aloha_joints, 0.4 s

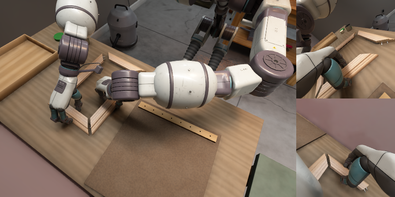R joints 141 42 -114 82 75 -46 46, 957 -251 26, 5 0 -100, 100 7 5, 34, tips 21 28 153, 29 82 154, 5 83 154. L joints 124 13 -88 67 118 -65 -52, 819 -166 23, 0 -3 -100, 16 99 -3, 40, tips 22 -25 153, 29 -87 154, 6 -84 154. Torso joints 293. Base. Camera 1097 162 640, -49 -28 -83, -53 85 3
[2.171, 0.232, -1.537, 1.168, 2.058, -1.128, -0.907, 0.33, 0.022, -0.025, 0.153, 0.029, -0.087, 0.154, 0.006, -0.084, 0.154, 2.457, 0.738, -1.995, 1.436, 1.308, -0.808, 0.806, 0.28, 0.021, 0.028, 0.153, 0.029, 0.082, 0.154, 0.005, 0.083, 0.154, 0.293, 0.000, 0.000, 0.000]

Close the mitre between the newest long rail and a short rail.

[2.170, 0.230, -1.535, 1.164, 2.055, -1.129, -0.910, 0.15, 0.020, -0.055, 0.146, 0.029, -0.066, 0.148, 0.006, -0.077, 0.152, 2.453, 0.737, -1.992, 1.432, 1.306, -0.808, 0.805, 0.16, 0.022, 0.055, 0.145, 0.029, 0.063, 0.148, 0.006, 0.073, 0.150, 0.292, 0.000, 0.000, 0.000]
